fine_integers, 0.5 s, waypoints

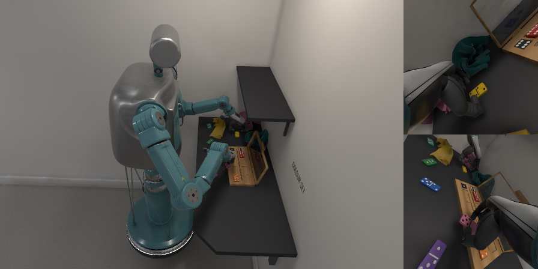R 396 -63 38, -1 1 -100, 66 75 0, 11, tips 17 28 107, 18 64 108, 6 45 64. L 482 266 22, 0 -1 -100, -100 6 0, 22, tips 17 -21 106, 17 -73 108, 6 -44 74. Base. Camera 262 -981 961, 0 79 -61, 100 2 3
39646,-6260,3795,-11084,-29306,-75,1112,1737,2828,10666,1804,6412,10805,645,4468,6413,48220,26555,2213,21452,-22844,54,2213,1687,-2115,10636,1684,-7301,10761,640,-4356,7374,0,0,0

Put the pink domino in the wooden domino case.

45574,-9649,3375,-18030,-25682,-39,671,1695,2995,10545,1870,5956,10635,645,4470,6403,48219,26553,2209,21452,-22844,52,2227,1678,-2094,10635,1687,-7307,10756,641,-4357,7386,-26,8,0
